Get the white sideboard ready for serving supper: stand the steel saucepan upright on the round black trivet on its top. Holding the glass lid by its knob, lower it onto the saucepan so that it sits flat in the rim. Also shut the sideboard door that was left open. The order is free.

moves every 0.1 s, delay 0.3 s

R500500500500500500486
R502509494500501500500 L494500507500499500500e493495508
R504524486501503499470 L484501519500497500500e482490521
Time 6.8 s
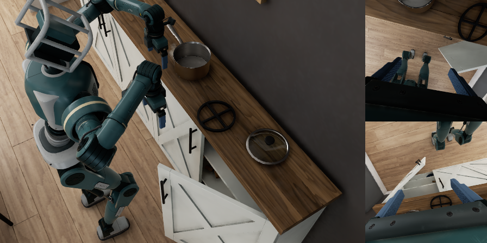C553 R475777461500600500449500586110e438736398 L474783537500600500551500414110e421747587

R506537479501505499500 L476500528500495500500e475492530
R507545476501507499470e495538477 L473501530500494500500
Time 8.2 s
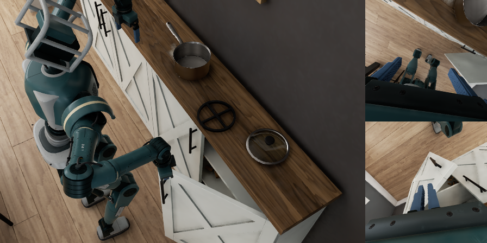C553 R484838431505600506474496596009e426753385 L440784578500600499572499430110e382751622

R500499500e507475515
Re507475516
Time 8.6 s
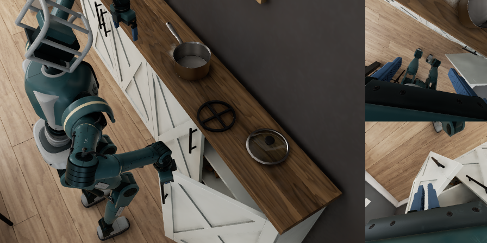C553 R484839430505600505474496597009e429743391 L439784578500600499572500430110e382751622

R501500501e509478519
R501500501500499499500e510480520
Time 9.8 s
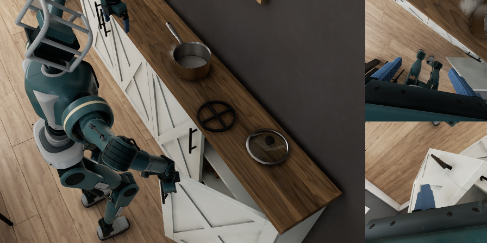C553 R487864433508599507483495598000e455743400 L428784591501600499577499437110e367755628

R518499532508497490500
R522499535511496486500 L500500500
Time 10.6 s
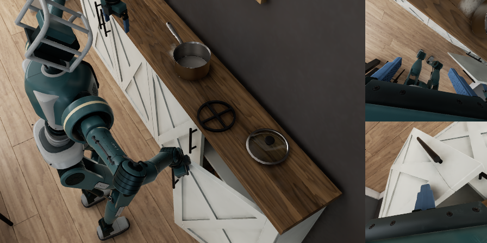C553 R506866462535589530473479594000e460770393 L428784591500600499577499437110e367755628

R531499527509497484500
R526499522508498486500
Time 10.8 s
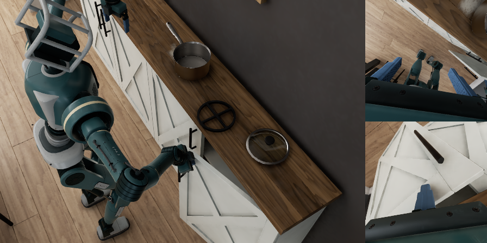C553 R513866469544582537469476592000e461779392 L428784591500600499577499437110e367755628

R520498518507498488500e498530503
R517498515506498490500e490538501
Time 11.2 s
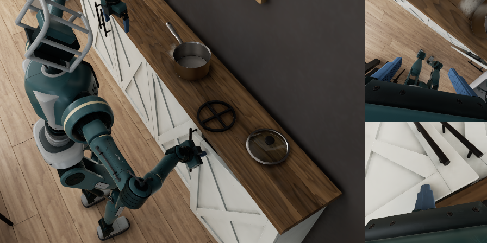C553 R524865479558566548460472587000e461794394 L428784591500600499577499437110e367755628

R515499507e496524507
R512500507e500515506
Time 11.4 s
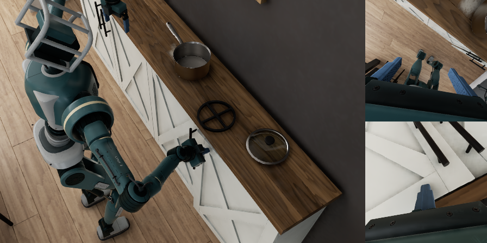C553 R528865482562561550458472586000e458803394 L428784591500600499577499437110e367755628

R507499504
R502500502
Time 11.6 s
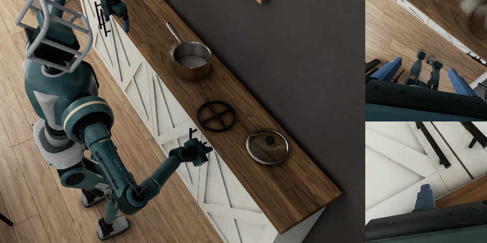C553 R531865483564558551457472586000e457808395 L428784591500600499577499437110e367755628

hold
hold
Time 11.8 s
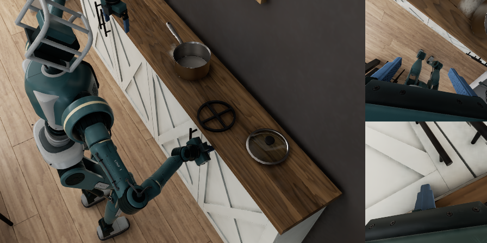C553 R533865484564558551456472586000e458810396 L428784591500600499577499437110e367755628

R486492495500502501500e491495492
R471483491500504503500e482489484
R461474490500505506500e476489482
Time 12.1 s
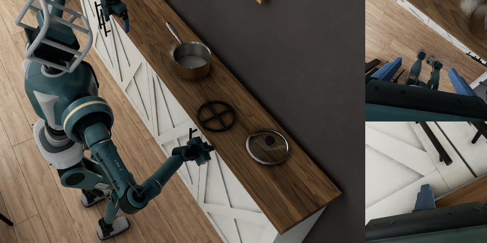C553 R533865484564558551457472586000e458810396 L428784591500600499577499437110e367755628

R461468493500507507510e475496486
R468461502500510510500e493494494
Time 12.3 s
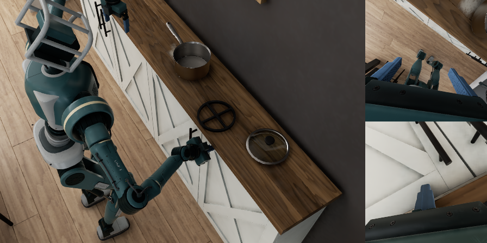C553 R529862483564559550459472587000e454808393 L429784591500600499577500437110e367755628

R477456511500512511517e518484504
R487462514500510510500e531473508
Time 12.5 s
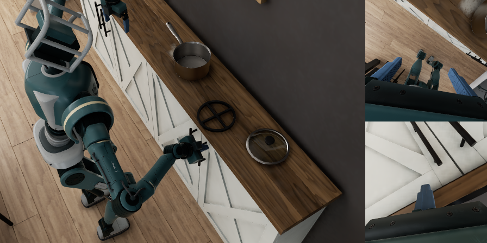C553 R521856480563561547464470588000e449807390 L428784591500600499577499437110e367755628

R493472511500508508500e527482511
R496477509500508506500e519505513
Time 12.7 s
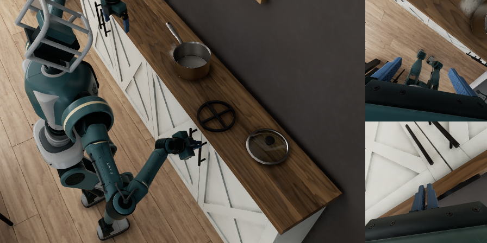C553 R515847481562566542474467591014e452804390 L428784591500600499577499437110e367755628

R496477510500507506509e516525519
R495477514500507507500e520538529
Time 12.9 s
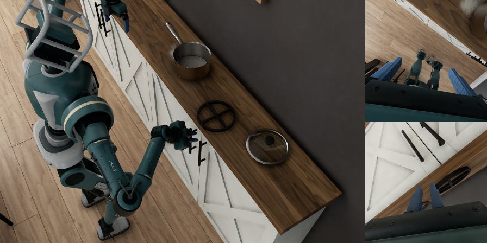C553 R513841484561569539481466592019e455801391 L428784591500600499577499437110e367755628

R494476518500508508500e528537541
R494474521500509509508
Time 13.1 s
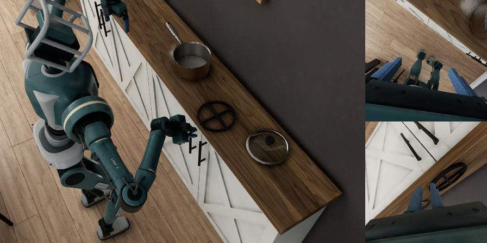C553 R512835486560573534489465593023e461804396 L428784591500600499577499437110e367755628

R494474526500511510500
R492474534500512511500
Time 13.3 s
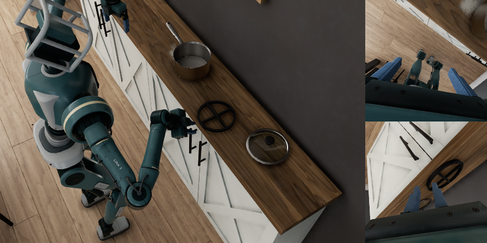C553 R511831488558575532494465593028e463809400 L428784591500600499577499437110e367755628

R491477542500513512508e540491570
R491481546500513512500e536468556
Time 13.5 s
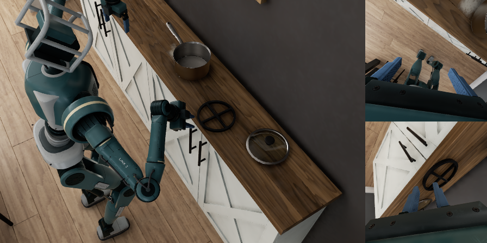C553 R509824494554580527505465594036e475816417 L428784591500600499577499437110e367755628

R491486547500513512506e529459548
R492492550501513512500e521462547
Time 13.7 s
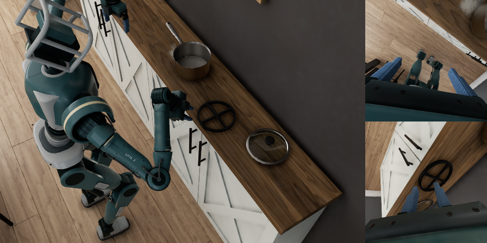C553 R507819503549584522516466593040e484815433 L428784591500600499577500437110e367755628

R492497554501513512505e513471552
R492499556501513512500e507474553
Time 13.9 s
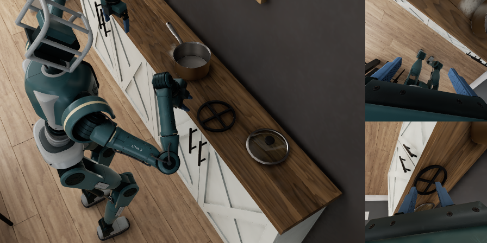C553 R505816513543589517528469591048e490806443 L428784591500600499577500437110e367755628

R491500556501512512506e503470549
R491500556501512512500e499469546
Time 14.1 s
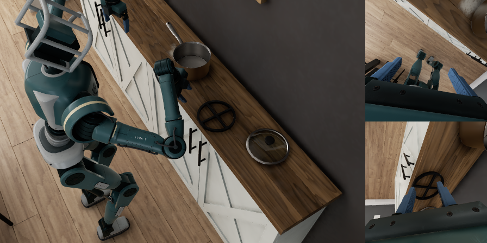C553 R504814521538591514537471588050e492803449 L428784591500600500577500437110e367755628

R492500557501512512505e494469547
R491501558502512512500e490468547
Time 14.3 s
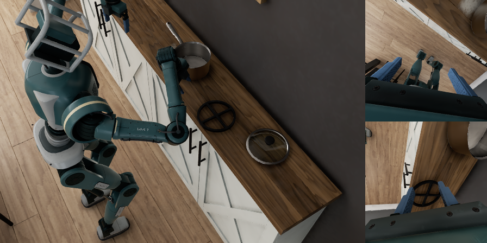C553 R501814536530595509551476583059e494793465 L428784591500600499577500437110e367755628

R492500555502512511504e485471546 Le499500500
R494500547502510510500e482484544
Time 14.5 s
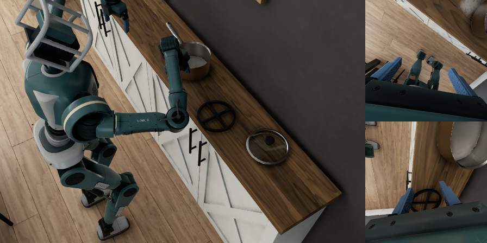C553 R499814547522597507560481578065e493787476 L428784591500600500577500437110e367755628

R495500537502507508500e483492534
R497501520501504504500e490497517
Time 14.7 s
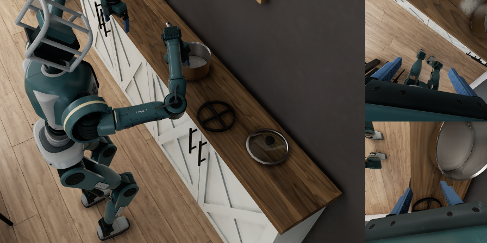C553 R498815559515599505568486572070e490780486 L428784591500600499577500437110e367755628

Re497501504
hold
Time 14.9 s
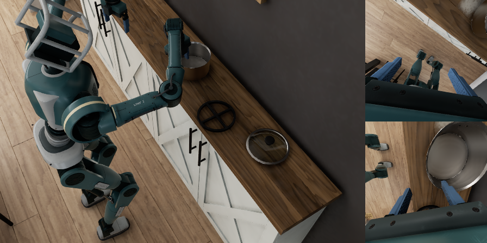C553 R496814569508600504574491567070e486778494 L428784591500600499577500437110e367755627

hold
hold
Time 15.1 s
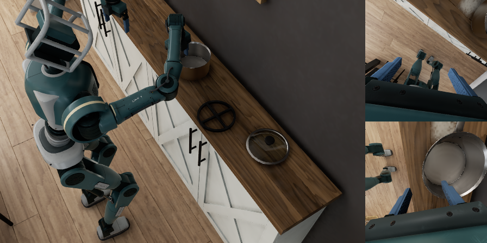C553 R496814572506600504576492565070e485777496 L428784591500600499577499437110e367754628

R500514501501500500493
R501528502501500500486
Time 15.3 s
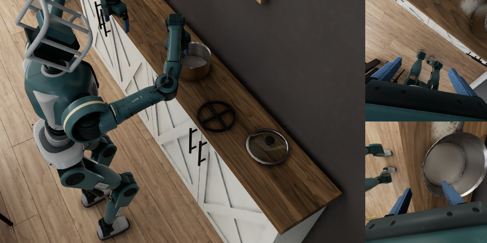C553 R496815572506600505576492565070e485778496 L428784591500600499577499437110e367755627

R501535502
R500534503500500500494
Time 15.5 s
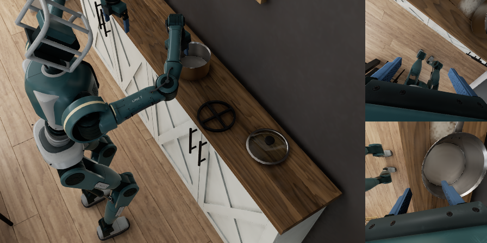C553 R496815572507600505576492565069e485779496 L428784591500600499577499437110e367755627

R499534502
R499530502
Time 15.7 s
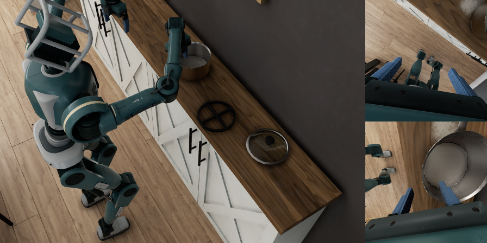C553 R496822572506600506576491565056e486783495 L428784591500600499577499437110e367755627

R500519501
hold
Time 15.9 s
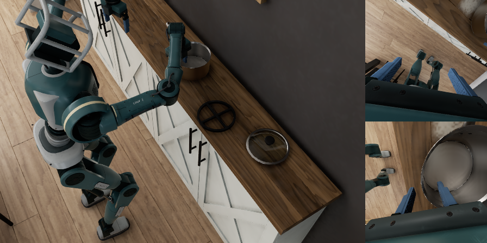C553 R496829573506600505575492565050e485787495 L428784591500600499577499437110e367755627

hold
R500499500500500500460
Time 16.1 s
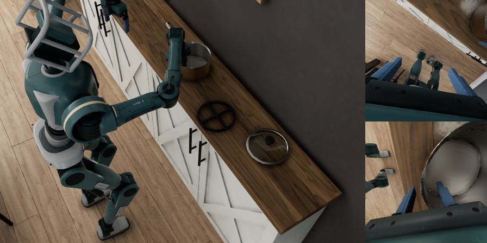C553 R496835573506600505575492565050e485789495 L428784591500600499577499437110e367755627

R501499500500500500460
R500500500500500500460
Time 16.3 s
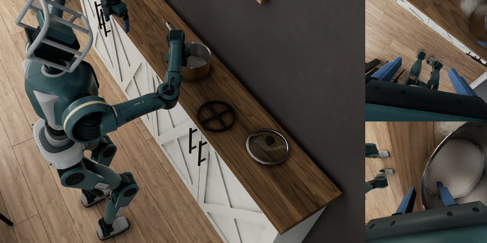C553 R496836573506600506575492565050e485789495 L428784591500600499577499437110e367755627

R500500500500500500461
hold
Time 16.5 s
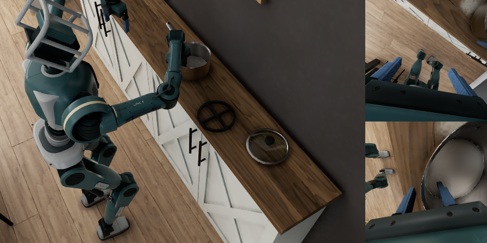C553 R496836573506600505575492565043e485789495 L428784591500600499577499437110e367755627

hold
hold
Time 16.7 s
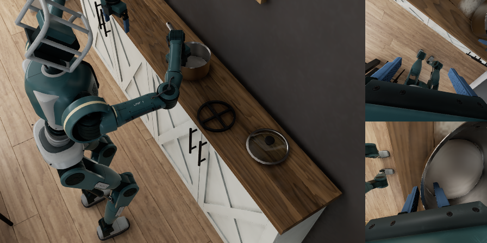C553 R496836573506600506575492565025e485789495 L428784591500600499577499437110e367755627

hold
hold
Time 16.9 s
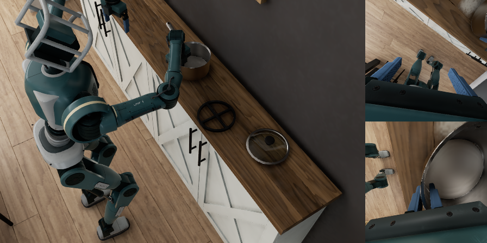C553 R496836573506600505575492565007e485789495 L428784591500600499577499437110e367755627

hold
R500489497
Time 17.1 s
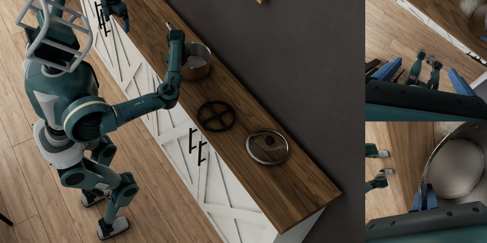C553 R496836573506600506576491565006e485789495 L428784591500600499577499437110e367755627

R502479492
R506471484
R509471474
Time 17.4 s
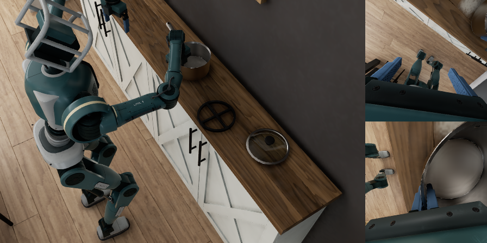C553 R496836573506600505576492565006e485789495 L428784591500600499577499437110e367755627

R514479463
R516489455
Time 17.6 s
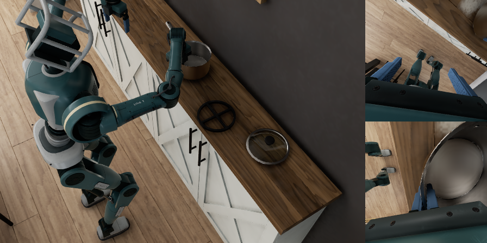C553 R497830569505600504575493565006e487786492 L428784591500600499577499437110e367755627

R518495450
R517496451
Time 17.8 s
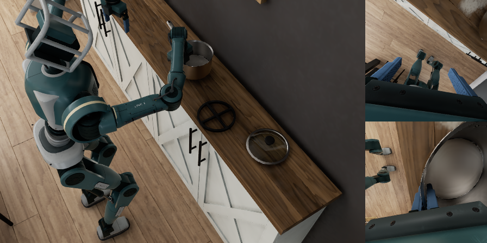C553 R499825562506600504575493565006e490784485 L428784591500600499577499437110e367755627

R517498451
R517499451
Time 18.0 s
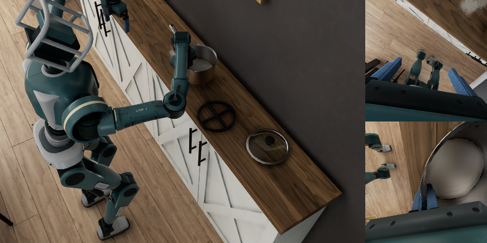C553 R503824551505600504575493565006e494785475 L428784591500600499577499437110e367755627

R517500450
R517500451
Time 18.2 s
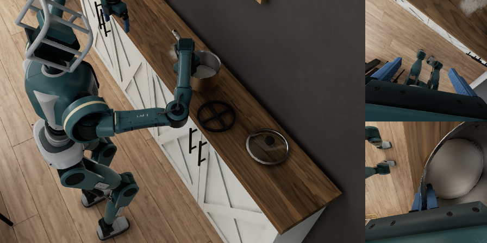C553 R507824541505600504575493565006e495786465 L428784591500600499577499437110e367755627

R517501451
R517502452
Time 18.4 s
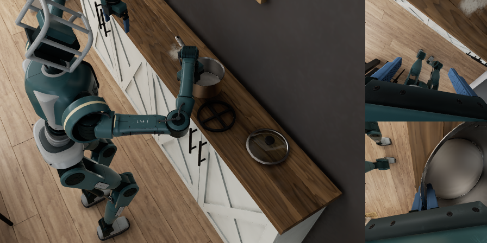C553 R511825530505600504575493565006e495786454 L429784591500600499577499437110e367755627

R516503454
R515502457
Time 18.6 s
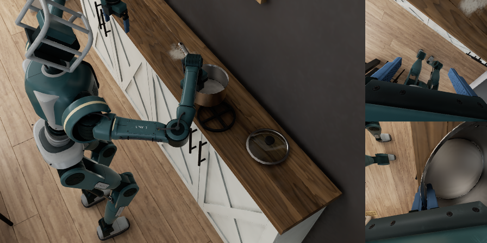C553 R514825519505600504575494565006e495787445 L428784591500600499577499437110e367755627

R512501466
R509500476501500498500
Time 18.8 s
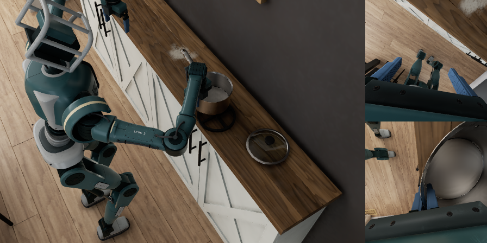C553 R517826511505600504575494565006e494787440 L428784591500600499577499437110e367755627

R504499488
R501498496
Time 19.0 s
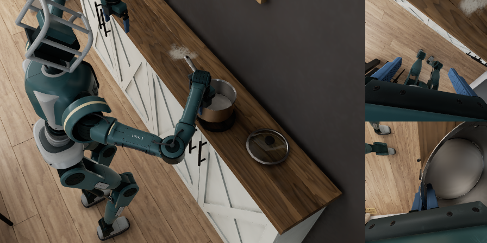C553 R521827501505600504576494565006e491787430 L428784591500600499577499437110e367755627

R500498500502500499500
hold
